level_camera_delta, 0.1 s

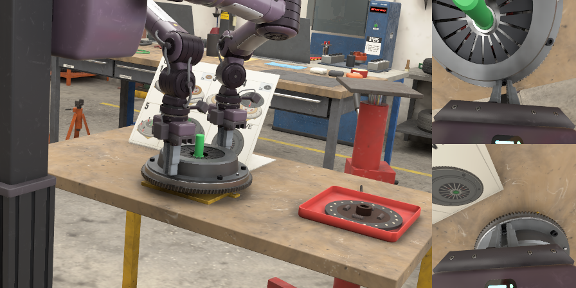R 58 426 1620, 0 100 0, 62 0 -78, 10. L -71 426 1415, 0 100 0, 63 0 -78, 10. Base. Camera 1296, 2 24 97, 100 -9 0

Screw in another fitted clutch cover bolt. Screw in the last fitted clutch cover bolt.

R501500498500538500515 L499500502501538500516 B500500500
